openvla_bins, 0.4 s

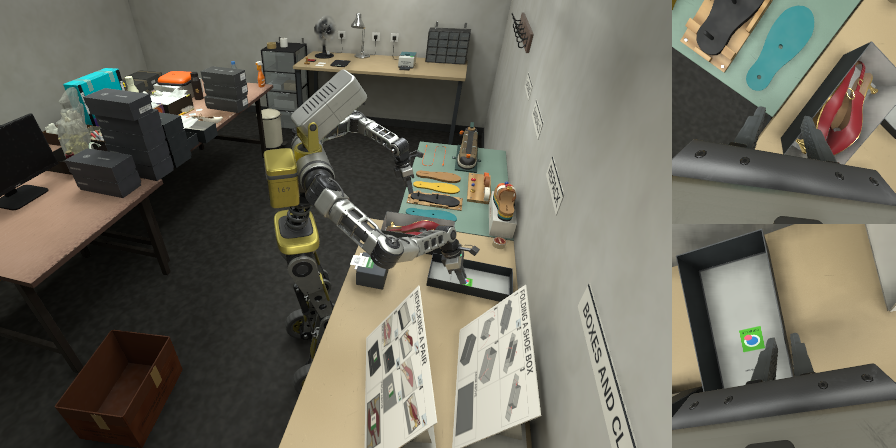R 473 203 1510, 43 80 42, -32 57 -76, 20. L 327 -163 1824, 28 77 57, 14 55 -82, 51. Base. Camera 1141, -1 -81 -59

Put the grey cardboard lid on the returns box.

141 154 141 128 129 128 46 128 128 128 128 128 128 118 128 128 128
